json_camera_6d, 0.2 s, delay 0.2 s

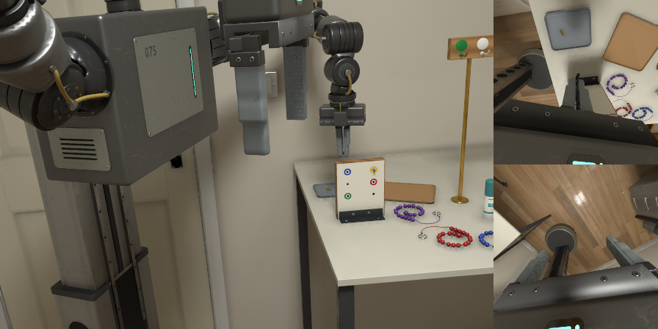R 30 -40 449, 8 94 32, -36 32 -87, 110. L 253 -36 1255, 9 94 32, 94 2 -33, 4. Base. Camera 536, -8 -94 -32
{"right": {"position": [0.030, -0.040, 0.449], "rotation": [0.928, 0.048, -0.368, -0.363, 0.325, -0.873], "gripper": 0.110}, "left": {"position": [0.253, -0.036, 1.255], "rotation": [0.316, -0.333, 0.888, 0.945, 0.023, -0.327], "gripper": 0.004}, "base": [0.000, 0.000, 0.000]}

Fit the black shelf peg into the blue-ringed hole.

{"right": {"position": [0.030, -0.039, 0.448], "rotation": [0.928, 0.047, -0.369, -0.363, 0.325, -0.873], "gripper": 0.110}, "left": {"position": [0.245, -0.055, 1.160], "rotation": [-0.018, -0.323, 0.946, 0.996, -0.085, -0.010], "gripper": 0.004}, "base": [0.000, 0.000, 0.000]}
